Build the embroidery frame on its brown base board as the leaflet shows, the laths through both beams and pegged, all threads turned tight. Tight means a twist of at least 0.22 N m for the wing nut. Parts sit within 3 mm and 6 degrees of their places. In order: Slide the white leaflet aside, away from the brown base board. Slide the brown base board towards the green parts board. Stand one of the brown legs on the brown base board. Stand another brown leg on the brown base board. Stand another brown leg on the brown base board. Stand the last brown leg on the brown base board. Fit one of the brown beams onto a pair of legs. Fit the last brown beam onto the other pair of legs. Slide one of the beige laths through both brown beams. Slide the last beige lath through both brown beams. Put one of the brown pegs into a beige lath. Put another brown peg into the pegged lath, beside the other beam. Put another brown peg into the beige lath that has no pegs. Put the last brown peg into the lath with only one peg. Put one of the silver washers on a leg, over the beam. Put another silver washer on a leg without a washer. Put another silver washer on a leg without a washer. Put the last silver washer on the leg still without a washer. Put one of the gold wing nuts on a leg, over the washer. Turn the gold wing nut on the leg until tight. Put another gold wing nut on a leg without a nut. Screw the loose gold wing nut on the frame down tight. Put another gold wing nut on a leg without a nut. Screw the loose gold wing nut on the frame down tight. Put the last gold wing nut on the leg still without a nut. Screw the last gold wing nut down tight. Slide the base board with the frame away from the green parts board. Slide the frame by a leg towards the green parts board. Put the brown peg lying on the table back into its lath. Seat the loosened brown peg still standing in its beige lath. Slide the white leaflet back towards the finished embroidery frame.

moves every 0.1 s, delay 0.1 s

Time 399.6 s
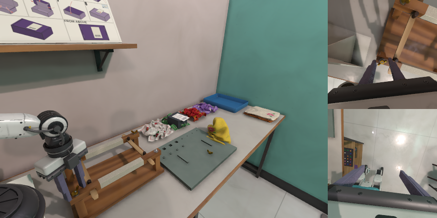C524 R590551259500600500566500425128e599497185 L426618341500600500520500598044e384525284 E549524

L500500500500448500500
L500500500500450500500
L500500500500467500500e500499500
L501500500500487500500
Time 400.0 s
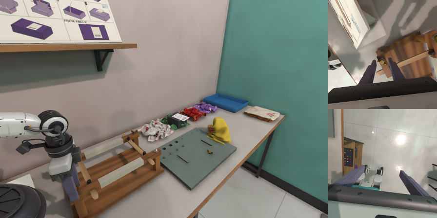C524 R590551259500600500566500425128e599497185 L426618341500600500447500585044e384524285 E549524

L500500500
L500500500500501500460
L500500500500501500460
L500500500500500500460
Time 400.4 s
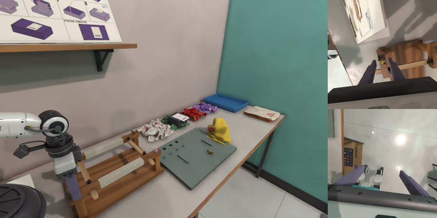C524 R590551259500600500566500425128e599497185 L426618341500600500442500582044e384524284 E549524

hold
L500500500500500500471
hold
L500500500500502500500
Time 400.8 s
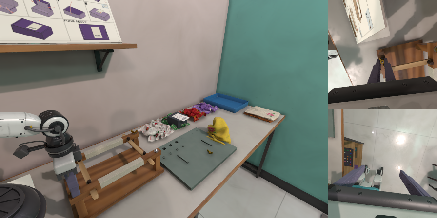C524 R590551259500600500566500425128e599497185 L426618341500600500442500582013e384524285 E549524

L500500500500517500500
L500500500500537500500
L500500500500549499500e499504499
L500500500500553500500
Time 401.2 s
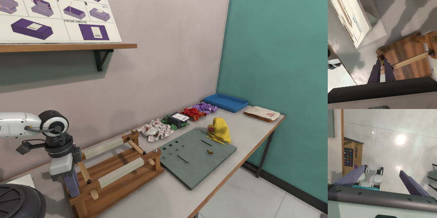C524 R590551259500600500566500425128e599497185 L426618341500600500467500595013e384524285 E549524

L500500500500554500500e499505500
L500500500500554500500
L500500501500554500500e499505500
L500500501500555500500
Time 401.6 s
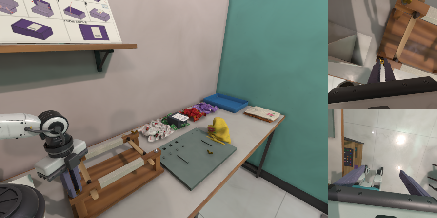C524 R590552259500600500566500425128e599497185 L426618341500600500556500583013e383527284 E549524

L500500501500555500500
L500500500500554500500e499503499
L500500500500554500500
L500500500500555499500e499503498
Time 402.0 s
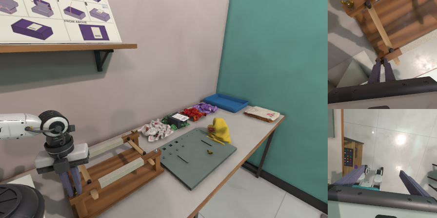C524 R590551259500600500566500425128e599497185 L426618341500600499597501525013e383527284 E549524

L500500500500555499500
L500500500500554500500e499503499
L500500500500554500500
L500501501500555499500e499503499
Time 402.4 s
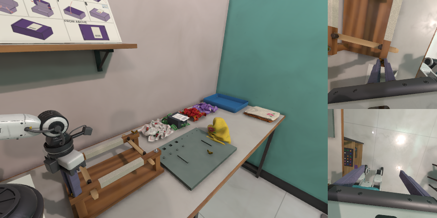C524 R590551259500600500566500425128e599497185 L426618341499600500577500436013e383528284 E549524

L500501501500555499500
L501500500500553500500e499503499
L501500500500542500500
L500500500500528500500
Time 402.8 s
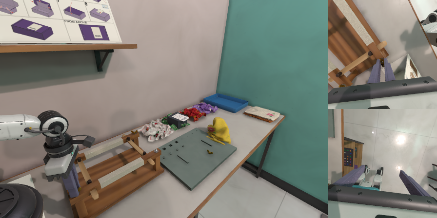C524 R590551259500600500566500425128e599497185 L426618341499600500507500400013e383529283 E549524

L500500500500520500500
L500500500500518500500
L500500500500518500500
L500500500500519500500e499503499
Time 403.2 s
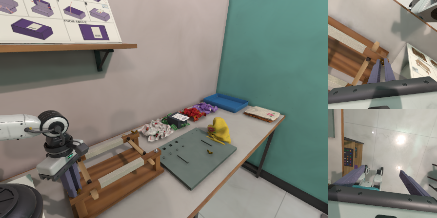C524 R590551259500600500566500425128e599497185 L426618341500600500475500403013e383529283 E549524

L500501500500530500500
L500501500500545500500e499503499
L500501500500552500500
L500501500500554500500e500502500
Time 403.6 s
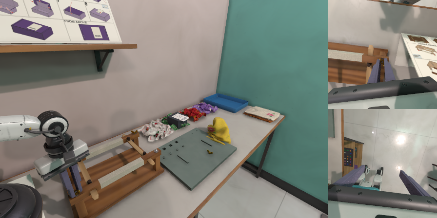C524 R590551259500600500566500425128e599497186 L426618341500600500436500423013e382530283 E549524

L500501500500555500500
L500501500500554500500e499503499
L500501500500552500500
L500501500500549500500
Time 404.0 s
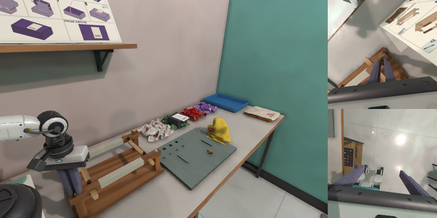C524 R590552259500600500566500425128e599497185 L426618341500600500400500505013e382531283 E549524

L500501500500533500500e501502502
L500501500500513500500
hold
hold
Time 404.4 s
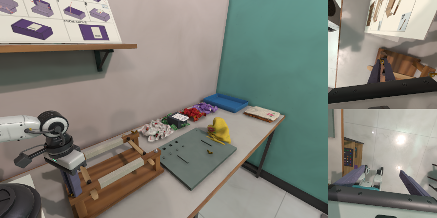C524 R590552259500600500566500425128e599497185 L426618341500600500410500544013e382531283 E549524

L500500500500500500531
hold
hold
hold
hold
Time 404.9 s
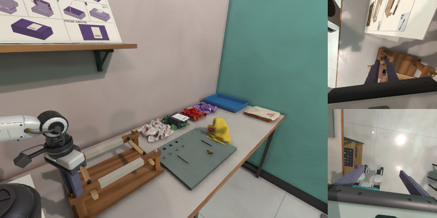C524 R590551259500600500566500425128e599497185 L426618341500600500410500544044e382531283 E549524

hold
L500500500500494500500
L500500500500480500500
L500500500500466500500e500500500
